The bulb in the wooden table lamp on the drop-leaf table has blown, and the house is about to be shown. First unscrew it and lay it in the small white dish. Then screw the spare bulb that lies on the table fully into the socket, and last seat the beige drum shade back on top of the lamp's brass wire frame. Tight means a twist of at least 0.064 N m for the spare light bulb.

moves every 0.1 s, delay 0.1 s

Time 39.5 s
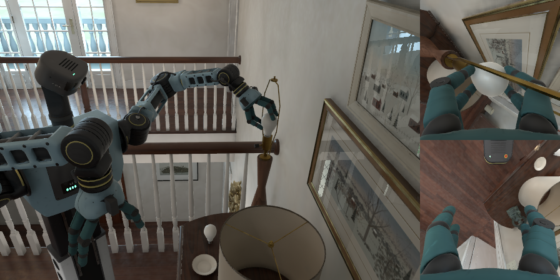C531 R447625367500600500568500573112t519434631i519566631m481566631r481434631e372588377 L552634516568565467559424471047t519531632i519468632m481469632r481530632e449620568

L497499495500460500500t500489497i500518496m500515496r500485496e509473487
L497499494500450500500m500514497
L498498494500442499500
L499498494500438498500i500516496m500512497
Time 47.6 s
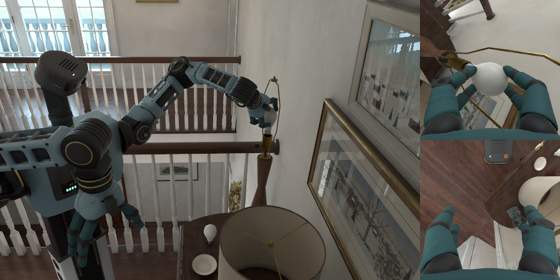C531 R447625366500600500568500573112t519434631i519566631m481566631r481434631e372588377 L550628514552565556544424548040t519528630i519471631m481469631r481530631e471598543

L457499490500524501500e474512533
L456508488499525503500e474515533
L459521486498523507500i501512497m501516496r501484495e480517527
L466537485497520512500i501512497m501516496r501484495
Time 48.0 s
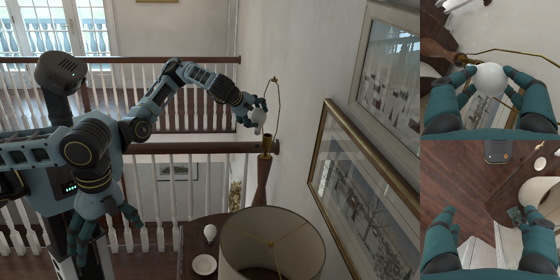C531 R446625367500600500568500573112t519434631i519566631m481566631r481434631e372588377 L538628510564566540556425535040t519528630i519471631m481469631r481530631e462603554

L475555483496516518500i501513497m501517496r501484495
L481568481494513522500i501513497m501516496r501484496
L484577481494510525500i501512497m501516496r501484496
L483579481492508526500i501512497m501516496r501484496
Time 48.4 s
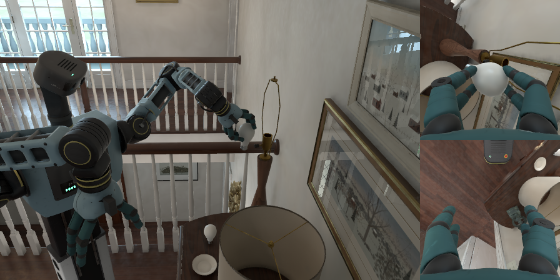C531 R446625366500600500568500573112t519434631i519566631m481566631r481434631e373588377 L530646504556579525574438526040t519528630i519471631m481469631r481530631e464611558

L478580483491505526500i501512497m501516496r501484496
L472578484489503526500i501512497m501516496r501484496
L466577486488500526500i501512497m501516496r501484496
L461575488486498526500i501512497m501516496r501484496
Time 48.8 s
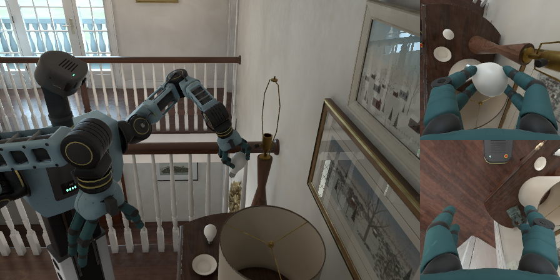C531 R447625366500600500568500573112t519434631i519566631m481566631r481434631e372588377 L523673498532594514590465527040t519528630i519471631m481469631r481530631e468617558

L457573488485494526500i502512497m502516496r502484496
L454571488483490526500i502512497m502516496r502484496
L451569487482486526500i502512497m502516496r502484496
L450567486480481526500i502512497m502516496r502484496
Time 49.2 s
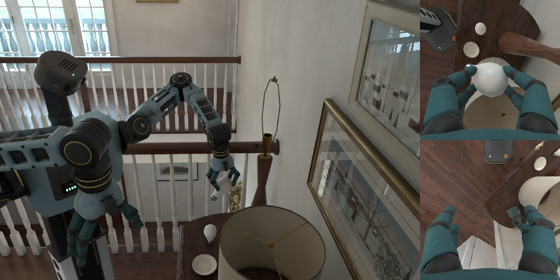C531 R446625366500600500568500573112t519434631i519566631m481566631r481434631e372588377 L509698494503600498593498536040t519528630i519471631m481469631r481530631e470620558

L451563486480475524500t499494498i502512497m502516496r502484496
L455559486480469522500i502512497m502516496r502484496
L461555486481463519500i502512497m502516496r502484496
L469552486483459517500t499494499i502512497m502516496r502485497
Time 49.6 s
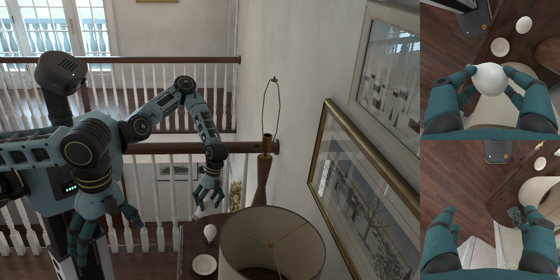C531 R447625366500600500568500573112t519434631i519566631m481566631r481434631e372588377 L493718488481594473576531557040t519528630i519471631m481469631r481530631e472624558

L478549487485455514500i502512497m502516496r502485496
L485547489487453512500i502512497m502516496r502485496
L493546492490452509500i502512497m502516496r502485496
L499541495493455507500i502512498m502516497r502484497
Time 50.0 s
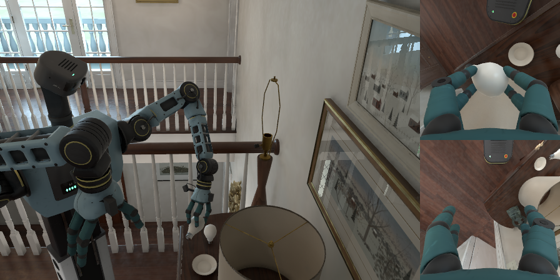C531 R446625366500600500568500573112t519434631i519566631m481566631r481434631e373588377 L486735483486585449535553577040t519528630i519472631m481469631r481530630e475631557

Re501501500 L502532497495463505500i502512498m502516497r502484497e515518488
L503523499497472503500i502512498m502516497r502484497e516511487
L502517500498478502500i502512497m502516496r502484497e513508488
L502515500499481501500i502512497m502516496r502484497e509511492
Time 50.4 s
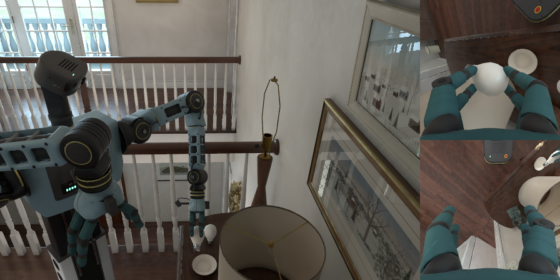C531 R447625367500600500568500573112t519434631i519566631m481566631r481434631e372588377 L488745482503581442499558581040t519528630i519472631m481469631r481531631e480636553

L502515500499482501500i502512497m502516496r502484497e503516498
L504522501499475501500i502511497m502516496r502484496
L506530503499465502500i502511497m502516496r502484496
L505538505499456502500i502511497m502516496r502484496
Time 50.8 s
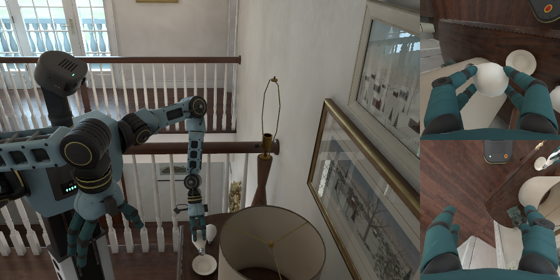C531 R446625366500600500568500573112t519434631i519566631m481566631r481434631e373588377 L489751481516581443479559578040t519528630i519472631m481469631r481531631e480643553

L504541507500451501500i502511497m502516496r502484496
L501539508501453500500i502511497m502516496r502484496
L499535507502457499500i502511498m502516496r502484497e471558501
L497527506502465499500i502511498m502516496r502484497
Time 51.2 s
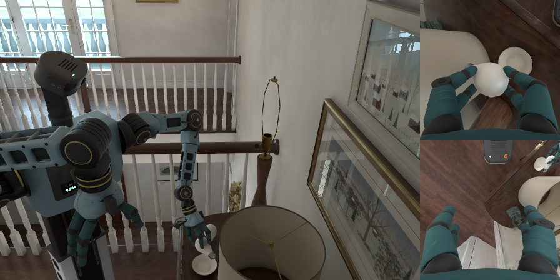C531 R447625367500600500568500573112t519434631i519566631m481566631r481434631e373589377 L492764484541581458442559556040t519528630i519472631m481469631r481531631e473662554

L497520504501474499500i502511498m502516496r502484497
L497511503501484499500i502512497m502516496r502484496
Li502512497m502516496r502484496
Li502511497m502516496r502484496
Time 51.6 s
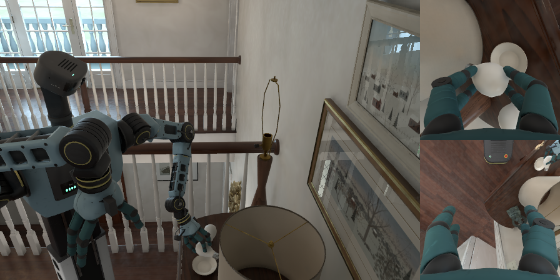C531 R446625366500600500568500573112t519434631i519566631m481566631r481434631e373588377 L492771486552581472429559539040t519528630i519472631m481469631r481531631e467671554

L499500499i502511497m502516496r502484496
Li502511497m502516496r502484496
Li502511498m502516496r502484497
L499500500i502511498m502516496r502484497
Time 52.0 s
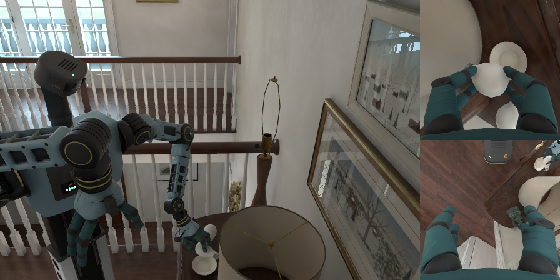C531 R447625366500600500568500573112t519434631i519566631m481566631r481434631e373588377 L492771485552581473429559538040t519528630i519472631m481469631r481531631e467672553

L499503499i502511498m502516496r502484497
L500509498i502511497m502516496r502484496
L502517497i502511497m502516496r502484496
L503524496499500500500i502511497m502516496r502484496
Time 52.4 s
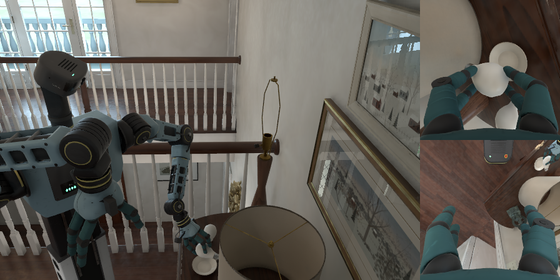C531 R446625366500600500568500573112t519434631i519566631m481566631r481434631e373588377 L492774485552581473429559538040t519528630i519472631m481469631r481531631e466674553

L504528496i502511498m502516496r502484497
L503528496i502511498m502516496r502484497
L501525497i502511498m502516496r502484497
L500520498i502511497m502516496r502484496
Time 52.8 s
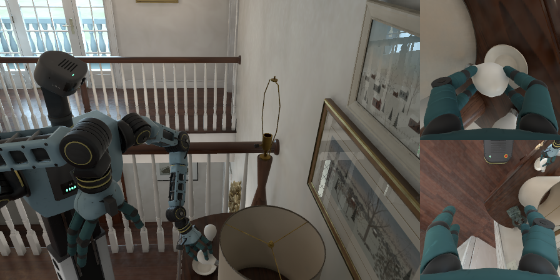C531 R446625366500600500568500573112t519434631i519566631m481566631r481434631e373588377 L494783484552581472429559538040t519528630i519472631m481469631r481531631e462681549

L499515499i502511497m502516496r502484496
L499511500i502511497m502516496r502484496
L499507500i502511498m502516496r502484496
L499504500i502511498m502516496r502484496
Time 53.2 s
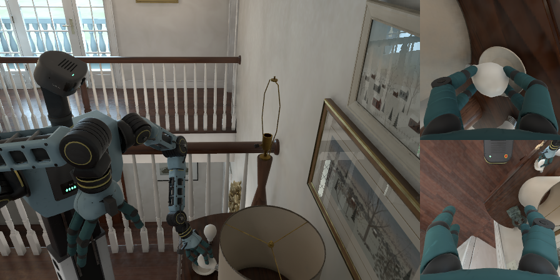C531 R446625366500600500568500573112t519434631i519566631m481566631r481434631e373588377 L494788483552581472429559538040t519528630i519472630m481469631r481531631e460684547

Li502511498m502516496r502484496
Li502512497m502516496r502484496
Li502512497m502516496r502484496
Li502512497m502516496r502484496
Li502511498m502516496r502484497
Li502511498m502516496r502484497
Li502511497m502516496r502484496
Li502511497m502516496r502484496
L500500501i502511497m502516496r502484496
Li502511498m502516496r502484496
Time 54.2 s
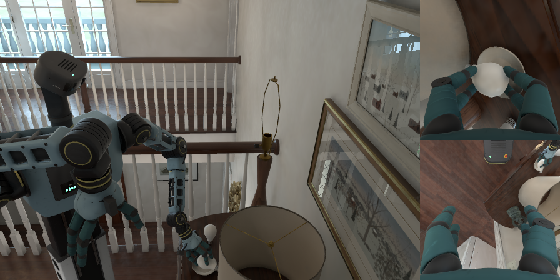C531 R446625366500600500568500573112t519434631i519566631m481566631r481434631e373588377 L494788483552581472429559538040t519528630i519472630m481469631r481531631e460685547

Li502511498m502516496r502484496
Li502511498m502516496r502484496
L499499500i502511498m502516496r502484496
Li502512497m502516496r502484496
Lt499494499i502510498m502515496r502486497
Lt500497500i501505499m501507499r501494499
Lt500501500i500499500m500499500r500501500
Lt500503500i500497500m500497500r500502500
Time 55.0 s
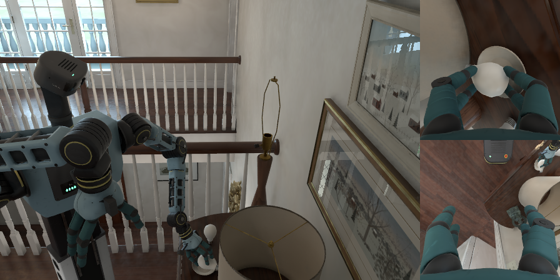C531 R446625366500600500568500573112t519434631i519566631m481566631r481434631e373588377 L494788483552581472429559538042t519529630i519471631m481469631r481532631e460685547

Lt500504500i500495500m500496500r500504500
Lt500504500m500496500r500504500
hold
Lm500499500
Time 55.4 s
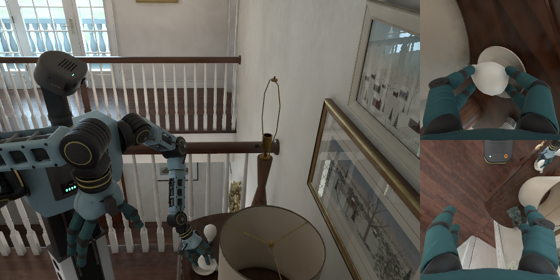C531 R446625366500600500568500573112t519434631i519566631m481566631r481434631e373588377 L494788483552581472429559538050t519533630i519467631m481464631r481536631e460685547

hold
hold
hold
hold
L499498500t500502500i500497500m500499500r500501500
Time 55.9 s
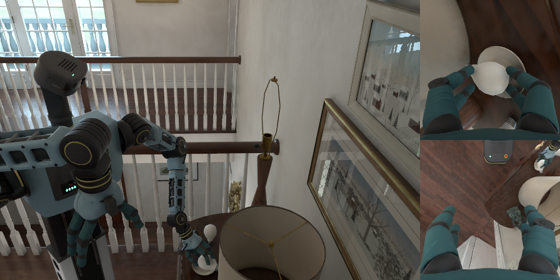C531 R446625366500600500568500573112t519434631i519566631m481566631r481434631e373588377 L494788483552581472429559538051t519534630i519466631m481464631r481536631e460685547

L498496501t500503500i500496500m500498500r500502500
L496493502t500503500r500502500
L494489503
L493484504t500502500i500498500m500498500r500502500
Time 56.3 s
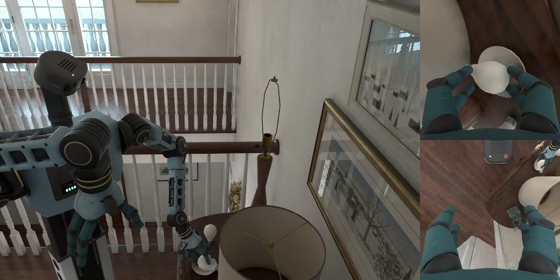C531 R446625366500600500568500573112t519434631i519566631m481566631r481434631e373588377 L494787484552581472429559538057t519537630i519463631m481463631r481538631e460684548

L491477505t500505500i500495500m500495500r500505500
L491470505t500505500r500504500e513477511
L490465506503503499500t500503500
L491464507506506499500t500501501
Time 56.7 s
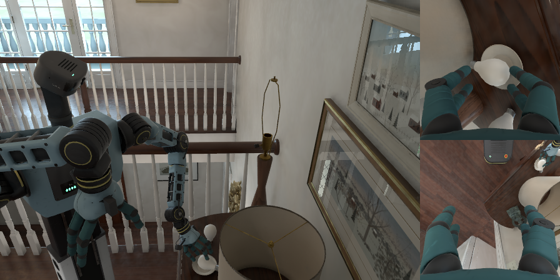C531 R446625366500600500568500573112t519434631i519566631m481566631r481434631e373588377 L491779485552581472429559538066t519541630i519459631m481459631r481541631e463677552

L492469510513513498500
L493476513519520497500
L494485515526527495500
L495492517531532495500
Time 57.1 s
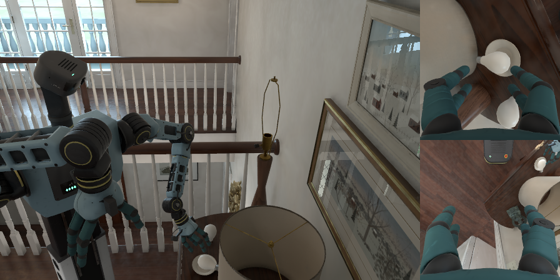C531 R446625366500600500568500573112t519434631i519566631m481566631r481434631e373588377 L489770488550583477437553556067t519542631i519458631m481458631r481542631e469668554

L496497518534535494500
L496499519535537494500
L496499519536537494500
L495499519536537494500
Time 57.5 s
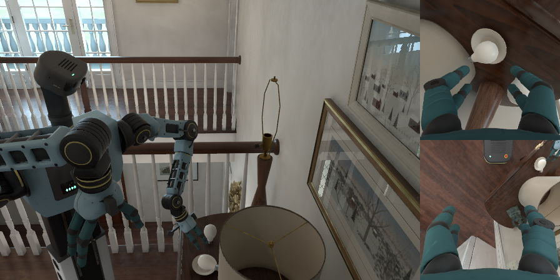C531 R446625366500600500568500573112t519434631i519566631m481566631r481434631e373588377 L488769495549587489469528591067t519542631i519458631m481458631r481542631e472666553

L495499519536537494500
L495500519536537494500
L495500519536537494500
L495500519536537494500
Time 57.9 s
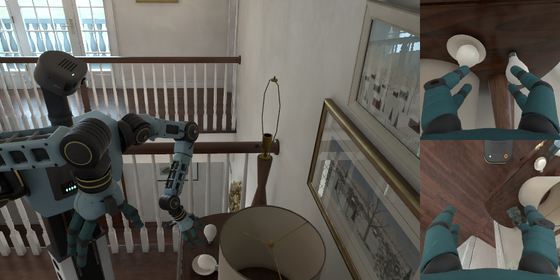C531 R446625366500600500568500573112t519434631i519566631m481566631r481434631e373588377 L487769501553585503511490599067t519542631i519458631m481458631r481542631e472668551

L495500519536537494500
L495500519536537494500
L495500520536537494500
L495500520536537494500
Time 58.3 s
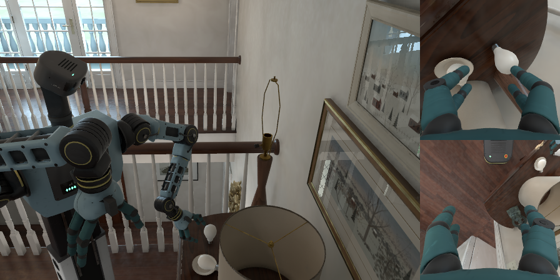C531 R446625366500600500568500573112t519434631i519566631m481566631r481434631e373588377 L485769508561578512546452574067t519542631i519458631m481458631r481542631e471671550

L495500519534535494500
L495501517531531494500
L496500513524525496500
L497500510518518497500
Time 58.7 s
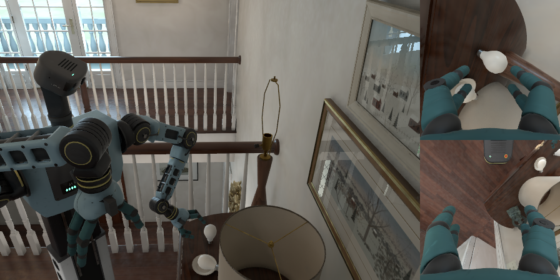C531 R446625366500600500568500573112t519434631i519566631m481566631r481434631e373588377 L484769514571569514563429530067t519542631i519458631m481458631r481542631e470674550

L498499506511511498500
L498500503
hold
hold
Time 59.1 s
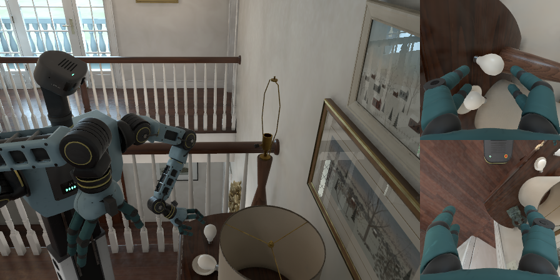C531 R446625366500600500568500573112t519434631i519566631m481566631r481434631e373588377 L484769516574566514565425512067t519542631i519458631m481458631r481542631e469674549

hold
L502502501
L506505501
L514510502
L520514503
